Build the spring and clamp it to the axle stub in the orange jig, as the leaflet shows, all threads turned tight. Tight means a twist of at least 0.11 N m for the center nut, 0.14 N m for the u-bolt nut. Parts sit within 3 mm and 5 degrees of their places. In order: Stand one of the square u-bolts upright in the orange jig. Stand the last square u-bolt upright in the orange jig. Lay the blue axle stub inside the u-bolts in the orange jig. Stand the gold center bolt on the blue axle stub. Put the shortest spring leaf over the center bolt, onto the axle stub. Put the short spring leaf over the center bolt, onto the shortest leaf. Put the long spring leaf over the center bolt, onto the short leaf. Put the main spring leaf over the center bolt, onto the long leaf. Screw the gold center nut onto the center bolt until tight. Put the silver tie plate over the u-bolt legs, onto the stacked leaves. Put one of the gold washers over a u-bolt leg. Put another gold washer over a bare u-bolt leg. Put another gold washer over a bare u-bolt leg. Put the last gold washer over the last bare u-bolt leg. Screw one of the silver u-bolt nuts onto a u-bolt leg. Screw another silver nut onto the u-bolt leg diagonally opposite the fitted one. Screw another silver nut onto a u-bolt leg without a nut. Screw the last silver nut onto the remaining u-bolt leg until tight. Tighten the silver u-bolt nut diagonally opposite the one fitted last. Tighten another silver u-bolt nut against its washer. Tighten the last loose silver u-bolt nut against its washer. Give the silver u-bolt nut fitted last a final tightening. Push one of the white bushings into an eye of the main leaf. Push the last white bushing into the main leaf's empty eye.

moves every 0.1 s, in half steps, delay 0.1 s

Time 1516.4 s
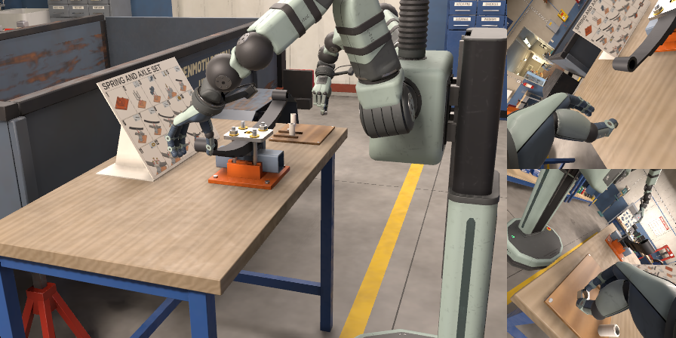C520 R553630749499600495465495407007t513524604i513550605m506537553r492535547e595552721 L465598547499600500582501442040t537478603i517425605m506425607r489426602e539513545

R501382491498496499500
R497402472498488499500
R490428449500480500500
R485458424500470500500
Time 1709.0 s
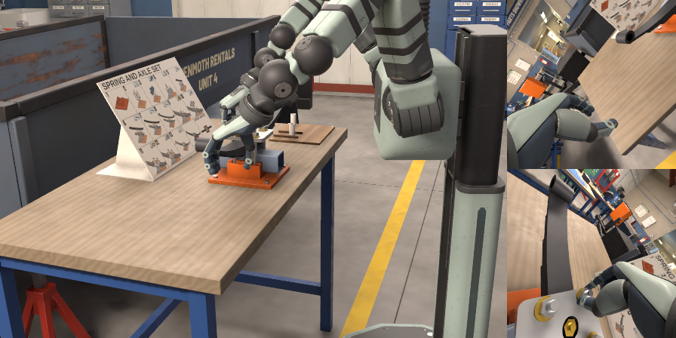C520 R482614637498600499403498475005t514527604i513552605m505538552r491536547e548525683 L485598522499600500594501465040t537478603i517425605m506425607r489426602e558513540

hold
R502498501500502500500
hold
hold
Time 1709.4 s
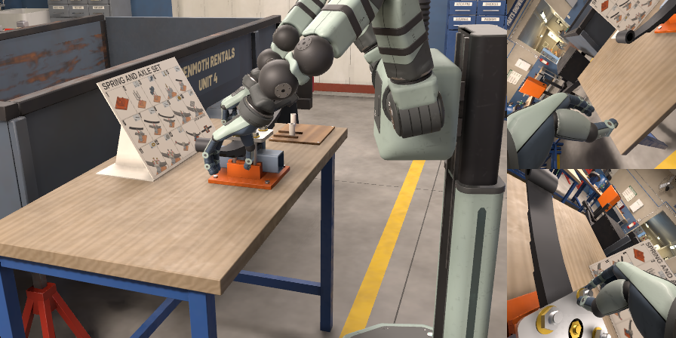C520 R482614637497600500401497490005t513527604i513552605m505538552r491536547e548523678 L485598522499600500594501465040t537478603i517425605m506425607r489426602e558513540

hold
hold
hold
R502498501500542500500
R502498501500576500500
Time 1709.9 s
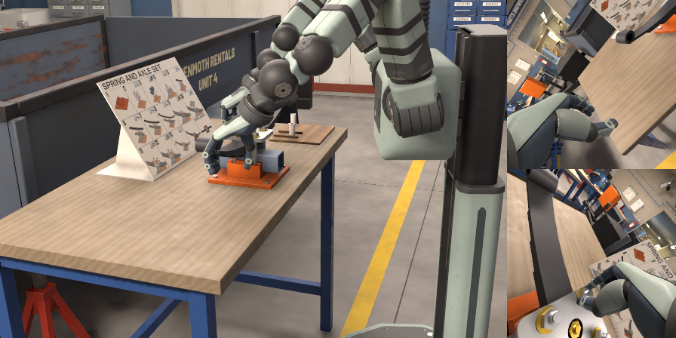C520 R482614637497600500401497489005t514527604i513552605m505538552r491536547e548523678 L485598522499600500594501465040t537478603i517425605m506425607r489426602e558513540

R501498498500558500500
R503498499499522502500
R503498502499504502500
hold
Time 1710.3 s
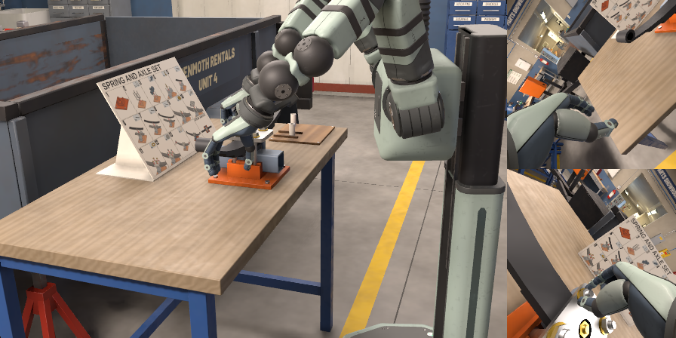C520 R482614637497600501403497526005t512527604i513552605m505538552r491536547e547522665 L485598522499600500594501465040t537478603i517425605m506425607r489426602e558513540

hold
R502498501500536500500
R502498501500566500500
R502498501500550500500
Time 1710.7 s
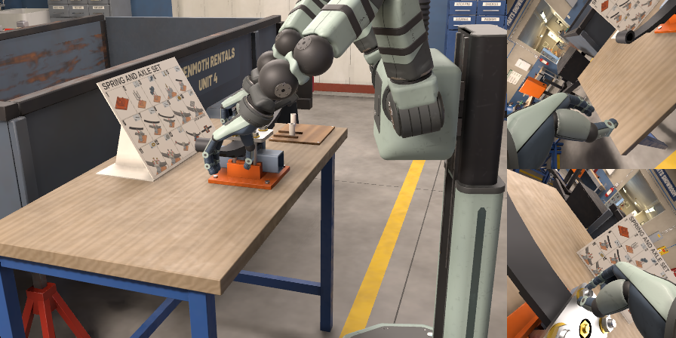C520 R482614637497600501404497528005t513527604i513552605m505538552r491536547e546522661 L485598522499600500594501465040t537478603i517425605m506425607r489426602e558513540

R502498501500520500500
hold
hold
hold
